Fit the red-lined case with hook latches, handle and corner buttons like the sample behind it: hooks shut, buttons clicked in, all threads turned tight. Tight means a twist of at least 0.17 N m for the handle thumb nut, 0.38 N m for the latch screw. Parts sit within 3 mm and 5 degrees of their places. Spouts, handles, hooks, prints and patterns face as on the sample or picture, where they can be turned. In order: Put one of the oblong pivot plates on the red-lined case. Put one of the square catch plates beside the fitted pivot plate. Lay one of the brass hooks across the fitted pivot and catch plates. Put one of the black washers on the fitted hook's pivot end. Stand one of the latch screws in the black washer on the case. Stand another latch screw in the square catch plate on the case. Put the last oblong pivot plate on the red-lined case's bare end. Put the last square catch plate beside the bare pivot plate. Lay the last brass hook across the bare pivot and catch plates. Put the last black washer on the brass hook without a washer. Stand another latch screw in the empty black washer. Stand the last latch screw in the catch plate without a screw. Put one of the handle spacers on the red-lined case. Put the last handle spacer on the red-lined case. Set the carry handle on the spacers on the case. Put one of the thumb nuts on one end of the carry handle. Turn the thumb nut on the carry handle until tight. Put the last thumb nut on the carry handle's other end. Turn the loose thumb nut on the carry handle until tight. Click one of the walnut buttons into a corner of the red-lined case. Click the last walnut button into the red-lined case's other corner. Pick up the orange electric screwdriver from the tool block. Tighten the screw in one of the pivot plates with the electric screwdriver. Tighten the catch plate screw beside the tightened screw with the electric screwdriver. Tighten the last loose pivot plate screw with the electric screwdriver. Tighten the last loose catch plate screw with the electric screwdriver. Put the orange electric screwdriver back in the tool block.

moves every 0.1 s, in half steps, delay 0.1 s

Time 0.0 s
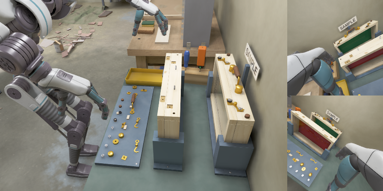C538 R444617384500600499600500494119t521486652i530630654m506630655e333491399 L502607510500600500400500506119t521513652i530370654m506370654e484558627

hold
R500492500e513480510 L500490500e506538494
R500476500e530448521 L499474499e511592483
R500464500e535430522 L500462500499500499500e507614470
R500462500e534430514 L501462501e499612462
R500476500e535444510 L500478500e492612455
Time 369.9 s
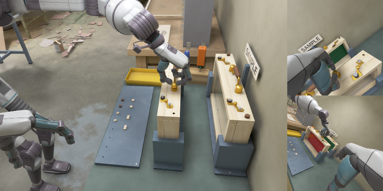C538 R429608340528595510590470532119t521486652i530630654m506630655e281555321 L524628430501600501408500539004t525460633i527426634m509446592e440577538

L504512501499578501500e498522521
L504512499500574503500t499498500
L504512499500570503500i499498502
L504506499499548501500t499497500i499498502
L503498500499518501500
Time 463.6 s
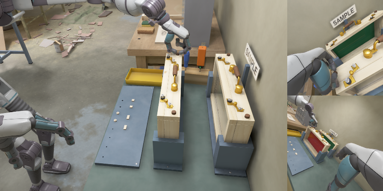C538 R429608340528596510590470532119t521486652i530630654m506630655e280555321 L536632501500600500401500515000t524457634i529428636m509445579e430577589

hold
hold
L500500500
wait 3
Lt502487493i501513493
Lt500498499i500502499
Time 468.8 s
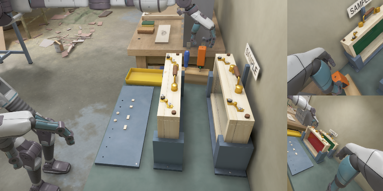C538 R429609340528596510590470532119t521486652i530630654m506630655e280555321 L572636532500600500407500536091t525501654i528376655m506402652e438579564

Lt497513498m500469503
Lm500485500
hold
hold
hold
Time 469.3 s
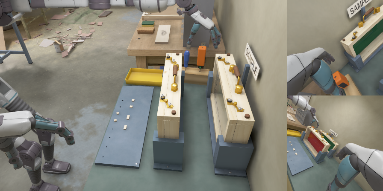C538 R429608340528596510590470532119t521486652i530630654m506630655e280555321 L572636532500600500407500536119t522514652i530370653m506370655e438579564

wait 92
L501504501t500495501i500501500
L501508501t500490502i500504501m500504500
L501510501500498500500t499488501i500507501m500507500
L501510504500496500500t499488501i500509501m500510500
L501510504t500489500i500510500m500511500
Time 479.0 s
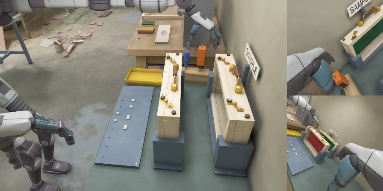C538 R429609340528596510590470532119t521486652i530630654m506630655e280555321 L573637532500600500406500535106t522503653i530376655m506375655e438580563

L500510503500498500500t500489500i500510500m500511500
L501510501500498500500t500489500i500510500m500511500
L501510501500496500500t500489500i500510500m500511500
L501510501t500490500i500511500m500511500
L500510503500498500500t500493500i500511500m500511500
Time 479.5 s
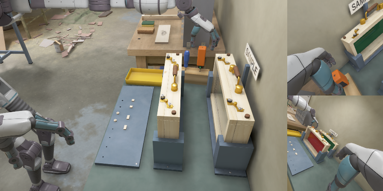C538 R429609340528596510590470532119t521486652i530630654m506630655e280555321 L573640533500600500405500532072t521486654i530393655m506393655e438581563

L500510503500498500500t500499500i500504500m500505500
L503510503500496500500t500499500i500504500m500505500
L503510503m500501500e501496496
L501510501500498500500t501486498i500511499m500505499e501496499
L501508501500498500500t500499500i500502500m500502500
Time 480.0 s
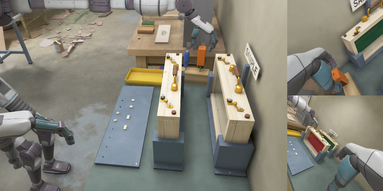C538 R429609340528596510590470532119t521486652i530630654m506630655e280555321 L573643534500600500405500530055t522479653i530404655m506402654e438581562

L501510501500498500500t500492499i500506499m500505499
L501512501t499506500i500497500m500500501
L500516500t500504500m500499500
L500518500
L500518500
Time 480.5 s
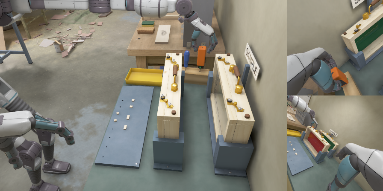C538 R429608340528596510590470532119t521486652i530630654m506630655e280555321 L573646534500600500404500529054t521479653i530405654m506404654e438583561

L499518499
L499518499
L500516500
L500516500
L500516500
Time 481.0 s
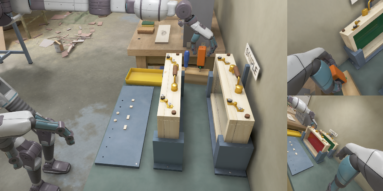C538 R429608340528596510590470532119t521486652i530630654m506630655e280555321 L573651534500600500404500529055t522480653i530404654m506404654e438585559

L500514500
L500508500
hold
hold
hold
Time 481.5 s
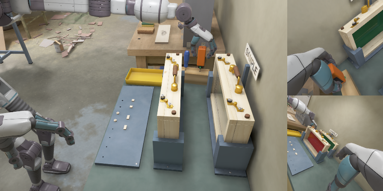C538 R429608340528596510590470532119t521486652i530630654m506630655e280555321 L573653534500600500404500529055t522480653i530404654m506404654e438586558

Lt500496500i500503500m500503500
Lt500495500i500504500m500505500
Lt500495500i500504500
Lt500496500i500504500m500505500
Lt500497500i500504500m500505500
Lt500497500i500504500
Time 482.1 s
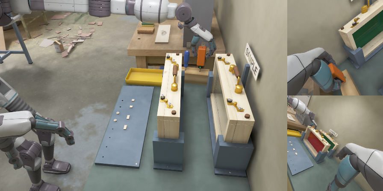C538 R429608340528596510590470532119t521486652i530630654m506630655e280555321 L573653534500600500404500529041t522473653i530411654m506411654e438586558

Lt500497500i500504500m500504500
Lt500501500i500504500m500501500
Lt499500500i500499500
Lt501486497i500507498m500504498
Lt502471492i500516495m500508497
Lt504462488i500523493m500512496
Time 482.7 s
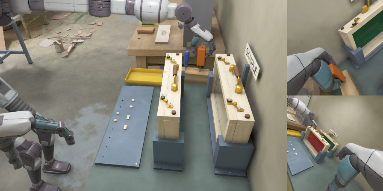C538 R429609340528596510590470532119t521486652i530630654m506630655e280555321 L573653534500600500404500529037t522471653i530414654m506413654e438586558

Lt503464488i500523493
Li499524493m501513496
hold
hold
L500494500
L500486500
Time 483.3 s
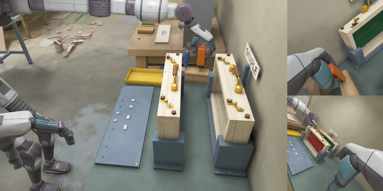C538 R429609340528596510590470532119t521486652i530630654m506630655e280555321 L573653534500600500404500529035t522470653i529414654m506413654e438586558

L500474500
L500464500
L500452500
L499442499
L500428500
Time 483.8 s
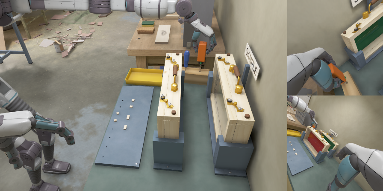C538 R429608340528596510590470532119t521486652i530630654m506630655e280555321 L574641534500600500404500529035t522470653i529414654m506413654e438581562

L499420501
L497408500e500454520
L492402497e497450525
L480400494e493452541
L468404493
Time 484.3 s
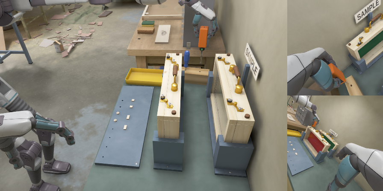C538 R429609340528596510590470532119t521486652i530630654m506630655e280555321 L571617533500600500404500529035t522470653i529414654m506413654e437570570

L453412490500502500500
L444416488
L436422487499502501500
L434424484499504501500e475468561
L431424481
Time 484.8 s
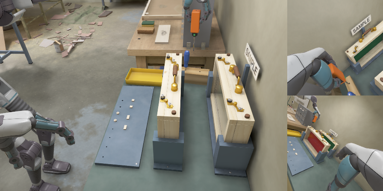C538 R429608340528595510590470532119t521486652i530630654m506630655e280555321 L555596529501600500405501531035t522470653i529414654m506413654e431562588

L431426478
L432432468500504503500
L435436457
L438442443499504501500e494472508
L443452430499504501500e500474497
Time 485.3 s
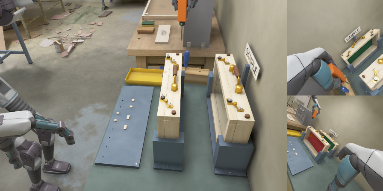C538 R429609340528596510590470532119t521486652i530630654m506630655e280554321 L539580520501600500406501533035t522470653i529414654m506413654e427555597

L446460422501504501500e506476483
L450464418501504501500e510480473
L450470415e509484475
L453490420499502501500e509492477
L462518439499504501500e509502483
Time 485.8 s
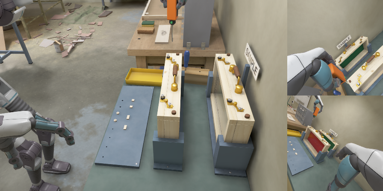C538 R429609340528596510590471532119t521486652i530630654m506630655e280555321 L525574498500600500407500536035t522470653i529414654m506414654e429551591

L476536462
L490544484
L497530497
L500514500
L499510499
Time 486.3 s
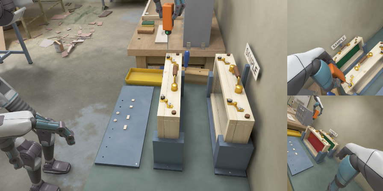C538 R429608340528596510590470532119t521486652i530630654m506630655e280554321 L522582493500600500407500537035t522470653i529414654m506414654e430554591

hold
hold
hold
hold
L499500501
L499506501
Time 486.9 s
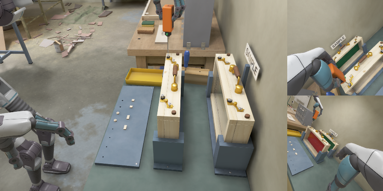C538 R429609340528596510590470532119t521486652i530630654m506630655e280554321 L522583493500600500407500537035t522470653i529414654m506414654e430555591

L500510500
L500512500
L500512500
L499514501
L499518501
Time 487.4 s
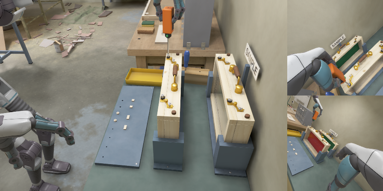C538 R429608340528595510590470532119t521486652i530630654m506630655e280554321 L522585493500600499407500537035t522470653i529414654m506413654e430556592

L501520501
L503524500
L503526500
hold
L504528501
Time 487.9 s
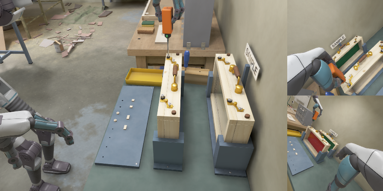C538 R429608340528595510590470532119t521486652i530630654m506630655e280554321 L522585493501600499407501537035t524470653i529414654m506415654e430557592

hold
hold
L503526500
L501528499t498464488
hold
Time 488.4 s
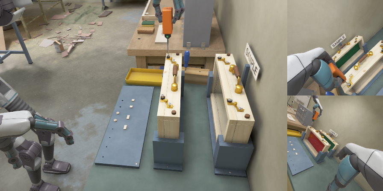C538 R429608340528595510590470532119t521486652i530630654m506630655e280554321 L522585493501600499407501536034t528469653i528413654m506417653e430557592

hold
hold
L503526500
L503526500
hold
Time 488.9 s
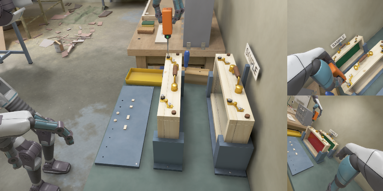C538 R429608340528595510590470532119t521486652i530630654m506630655e280554321 L522586493501600499407501536034t529469653i528413654m506417653e430557592

L501528499
hold
hold
hold
L503528500
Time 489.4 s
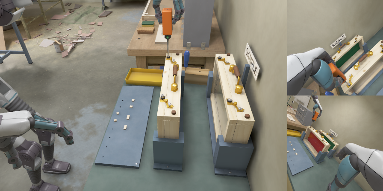C538 R429608340528595510590470532119t521486652i530630654m506630655e280554321 L522586493501600499407501536034t529469653i528413654m506417653e430557592

hold
hold
L501528499
hold
hold
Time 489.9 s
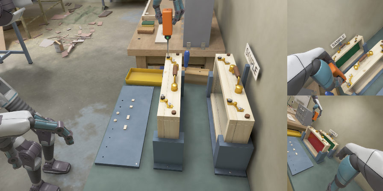C538 R429608340528595510590470532119t521486652i530630654m506630655e280554321 L522587493501600499407501536034t529469653i528413654m506417653e430558592

hold
L503528500
hold
L503528500
hold
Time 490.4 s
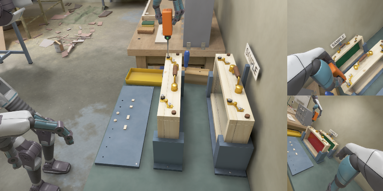C538 R429608340528595510590470532119t521486652i530630654m506630655e280554321 L522587493501600499407501536034t529469653i528413654m506417653e430558592

L501528499
L501528499
hold
hold
L501520499501488501500
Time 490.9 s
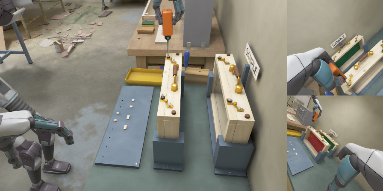C538 R429608340528595510590470532119t521486652i530630654m506630655e280554321 L522587493501600499406501535032t534468652i527412654m506419653e430558592

L501514499501472501500
L503510497501466501500
L503508497501468501500t495466488i502525493m500509497
L501508499501480501500
Lt501466488m500512496
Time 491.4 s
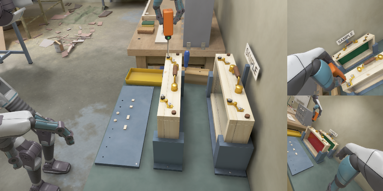C538 R429608340528595510590470532119t521486652i530630654m506630655e280554321 L522587493500600499401500510034t527469653i528412654m506415654e431556588

hold
hold
L500502500t503465488
L500492497
L500482497
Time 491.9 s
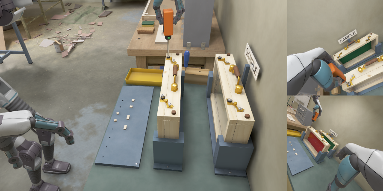C538 R429608340528595510590470532119t521486652i530630654m506630655e280554321 L522587493500600500400500509034t528469653i529412654m506415654e431556588

L501472496500502500500t503465488e501482493
L504472487501508499500e502482490
L510476479501516499500
L513488473501520501500t503465488
L516496468501522501500
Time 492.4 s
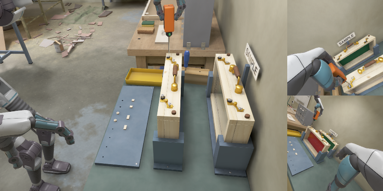C538 R429608340528595510590470532119t521486652i530630654m506630655e280554321 L524581489500600501402500520034t530469653i529412654m506416654e432553584

L516502468501524501500
L516504470500522500500t503465488
L510510479500518500500
L506514486500512500500
L503510494
